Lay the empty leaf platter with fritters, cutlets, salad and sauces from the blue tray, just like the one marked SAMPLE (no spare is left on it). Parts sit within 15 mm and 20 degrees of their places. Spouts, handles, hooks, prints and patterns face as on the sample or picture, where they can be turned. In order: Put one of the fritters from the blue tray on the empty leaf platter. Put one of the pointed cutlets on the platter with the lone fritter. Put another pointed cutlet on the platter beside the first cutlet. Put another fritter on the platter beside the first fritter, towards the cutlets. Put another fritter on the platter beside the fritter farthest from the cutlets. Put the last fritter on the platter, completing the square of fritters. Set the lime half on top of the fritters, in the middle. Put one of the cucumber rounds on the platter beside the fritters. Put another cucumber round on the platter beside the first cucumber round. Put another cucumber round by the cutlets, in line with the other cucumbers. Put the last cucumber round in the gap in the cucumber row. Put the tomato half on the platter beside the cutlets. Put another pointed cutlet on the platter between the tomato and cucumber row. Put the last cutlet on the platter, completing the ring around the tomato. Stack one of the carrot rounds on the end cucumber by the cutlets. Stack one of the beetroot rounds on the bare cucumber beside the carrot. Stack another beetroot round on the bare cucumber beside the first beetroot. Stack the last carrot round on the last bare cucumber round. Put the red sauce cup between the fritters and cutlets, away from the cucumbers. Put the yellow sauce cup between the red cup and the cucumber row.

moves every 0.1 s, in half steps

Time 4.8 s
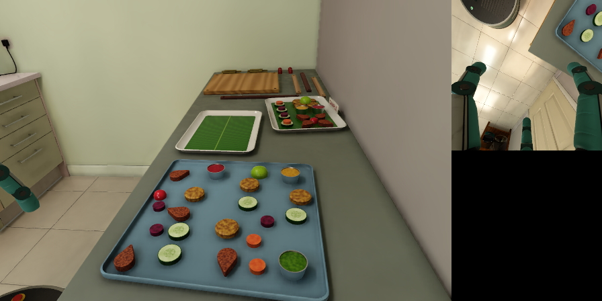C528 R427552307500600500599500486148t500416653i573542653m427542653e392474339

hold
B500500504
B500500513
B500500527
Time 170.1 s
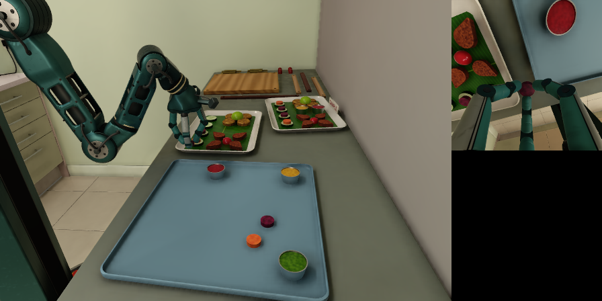C528 R471592448500600499417499444024t500481652i518510652m482510652e413585434

R519500635502474500500
R519500635502472500500
R519500635502472500500
R519500635502474498500
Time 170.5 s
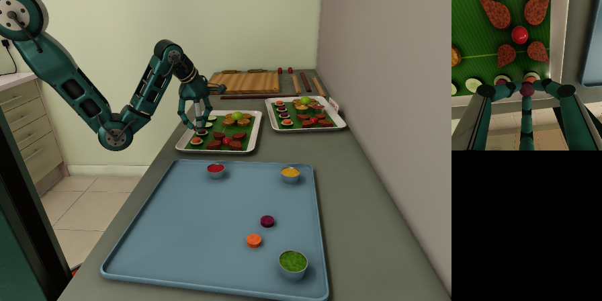C528 R474592476500600499430499429024t500481652i518510652m482510652e419582445

R521502631502474498500
R518504625502476500500
R517508605502480500500
R513512579502484500500
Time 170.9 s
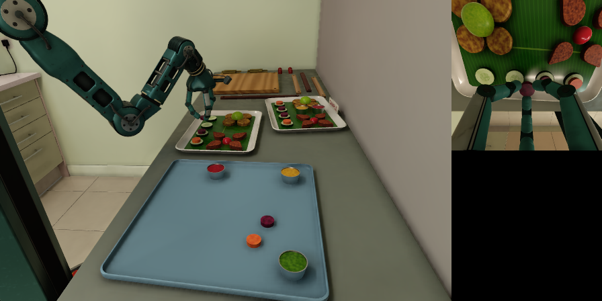C528 R477593500500600499442499419024t500481652i518510652m482510652e424577457

R509514547502490500500
R506514524502494498500
R503510508
hold
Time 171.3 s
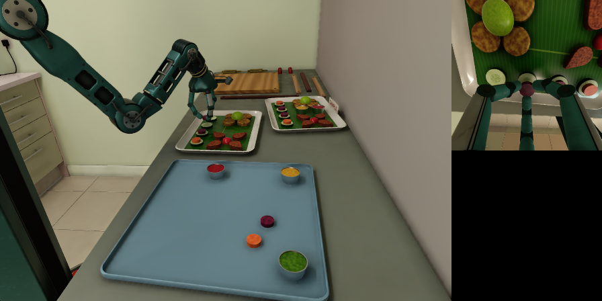C528 R478595505500600500445500416024t500481652i518510652m482510652e424576459

hold
hold
R500510498
R500518498
R500522500
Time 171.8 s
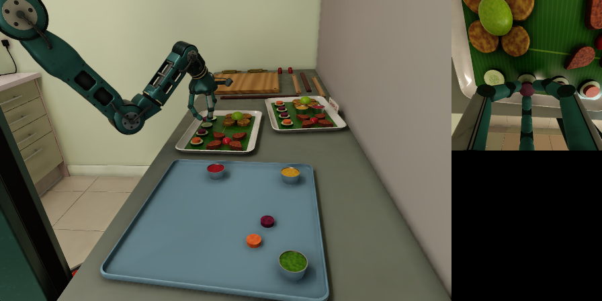C528 R478597505501600500445500417024t500481652i518510652m482510652e423576459

R502520500
R500516500500500502500
R500510500t500504498i496497498m504497498
R500506500t500501500i499499500m501499500
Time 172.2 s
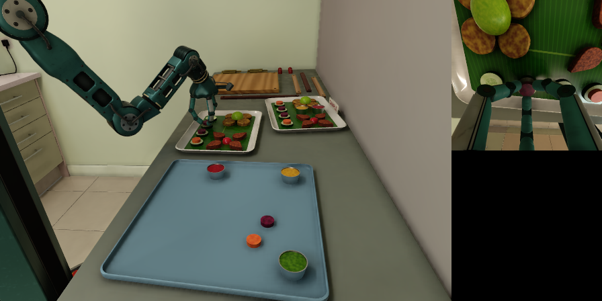C528 R478600505500600500445500417024t500481652i518510652m482510652e422577458

Rt500499500i501500500m499500500
Rt500499500
Rt500498500i502501500m498501500
Rt500497500i502501500m498501500
hold
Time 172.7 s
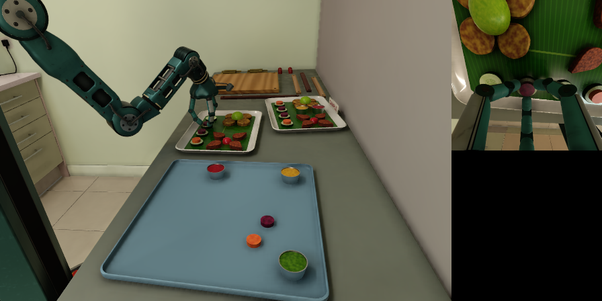C528 R478601505500600500445500417029t500478652i520511652m480512652e422577458

Rt500498500
Rt500498500i501501500m499501500
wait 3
R500490500
R500478496
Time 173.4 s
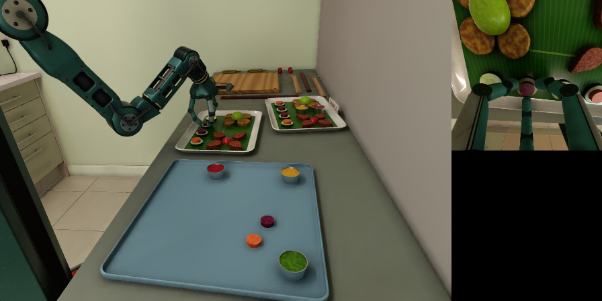C528 R478600505500600500445500417033t500475652i521512652m478512652e422577458

R505464482
R509458459t500498500i502501500m498501500
R517464425500502500500
R523478394
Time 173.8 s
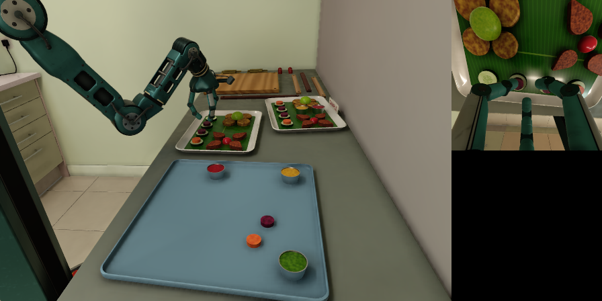C528 R480593497500600500444500417036t500473652i523513652m477513652e426576456

R526492374500502500500
R525498368
R525500368
R527500370498502500500
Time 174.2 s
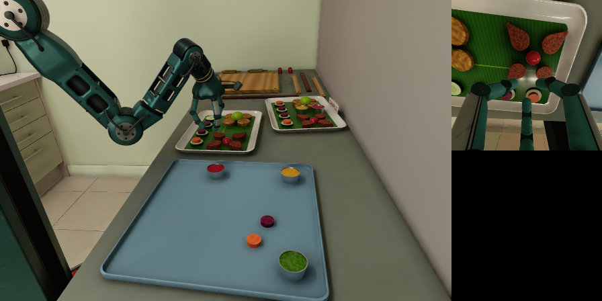C528 R485592470500600501444501417037t500473652i523513652m477514652e427578443

R527500370
R527500370500502500500
R527500368500502502500
R529500368
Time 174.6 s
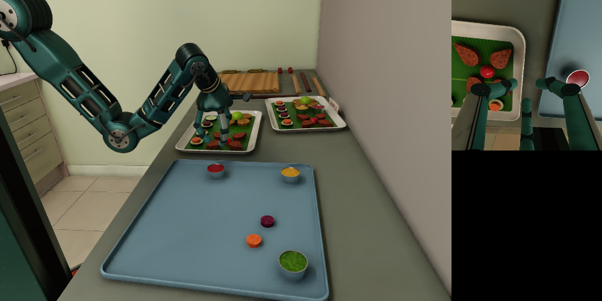C528 R491592443500600501442501418037t500473652i523513652m477514652e430577431

R527500370498502500500
R527500370
R527500370498502500500
R527498368
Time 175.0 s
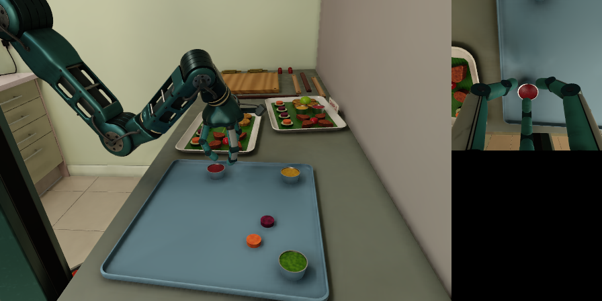C528 R497592416500600501442500419037t500473652i523513652m477514652e435572417

R527500370500502500500
R527500370
R527500370498502498500
R527498370498502498500
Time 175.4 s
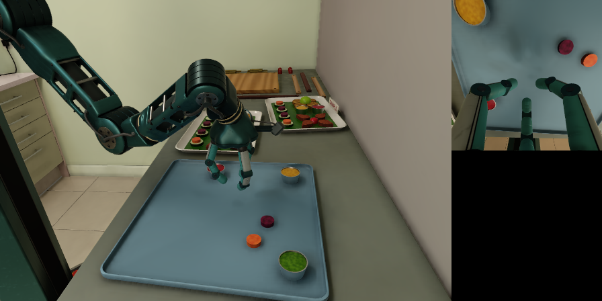C528 R503592389500600501441501420037t500473652i523513652m477514652e440563403

R526502372
R524504378498502500500
R519510400
R517512423498502498500
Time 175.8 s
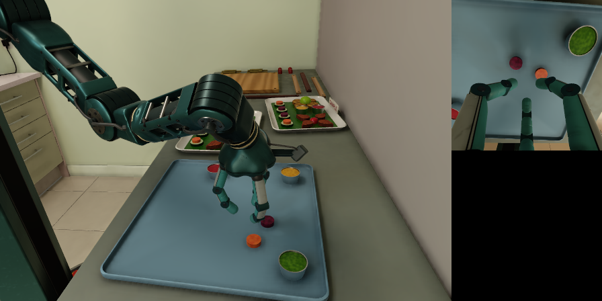C528 R507593364499600501440500420037t500473652i523513652m477514652e445548389

R511516455
R505514478
R502510494
hold
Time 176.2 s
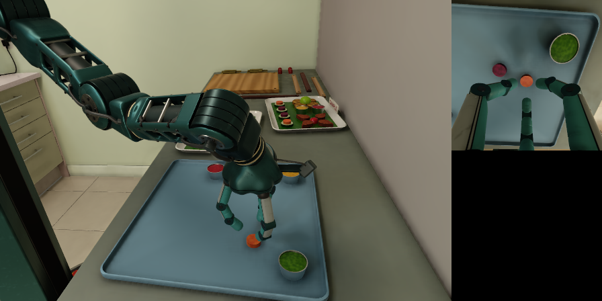C528 R509595358500600500439500421037t500473652i523513652m477514652e446541385

hold
hold
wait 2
R500514500
R500528500
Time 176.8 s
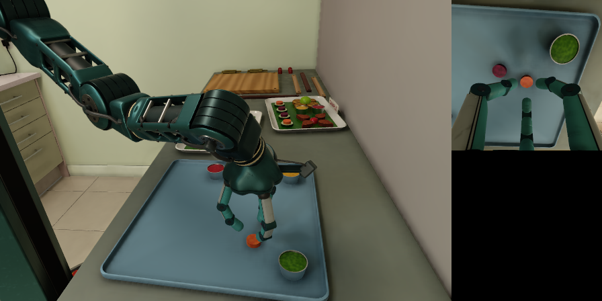C528 R509596358500600500439500421037t500473652i523513652m477514652e447542385

R500534500
R500528500
R500520500
R500516500t500503500i498499500m502499500
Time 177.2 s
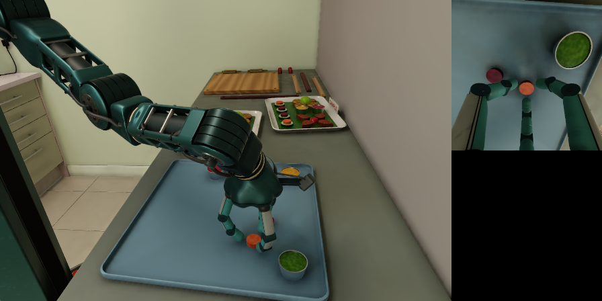C528 R509602358500600500439500421037t500473652i523513652m477514652e447542385

Rt500505500i496498500m504498500
Rt500505500
Rt500505500i496498500m504498500
Rt500505500i496498500m504498500
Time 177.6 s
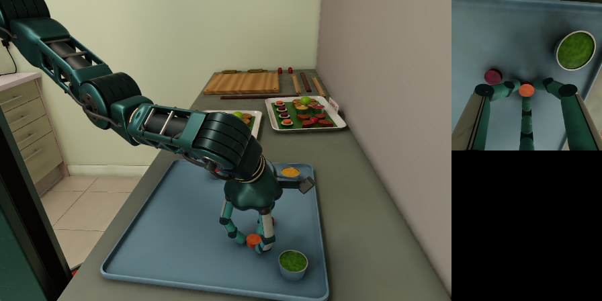C528 R509603358500600500439500421028t500478652i520511652m480511652e447541385

Rt500505500i496498500m504498500
Rt500500499i496498500m500500499
Rt500503498i497498498m504498498
Rt500506497i493496496m508495496
